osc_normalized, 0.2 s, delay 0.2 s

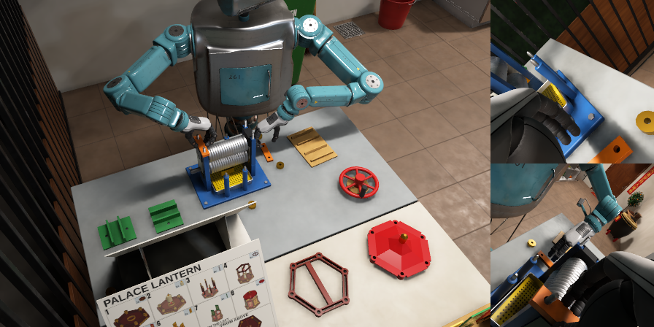R 491 -188 220, 0 3 -100, -29 96 2, 19, tips 15 29 124, 21 62 125, 4 63 125. L 368 51 67, 0 0 -100, -22 98 0, 41, tips 15 -19 125, 22 -75 125, 4 -75 125. Base. Camera 1457 -159 1246, -64 8 -76, 12 99 0

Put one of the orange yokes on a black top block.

[0.000, 0.000, 0.031, 0.000, 0.000, 0.000, 0.56, -0.001, -0.035, 0.007, 0.000, 0.016, 0.003, 0.000, 0.013, 0.003, 0.001, -0.003, -0.119, 0.000, 0.000, 0.000, 0.14, 0.000, 0.000, 0.000, 0.000, 0.000, 0.000, 0.000, 0.000, 0.000, 0.000, 0.000, 0.000]
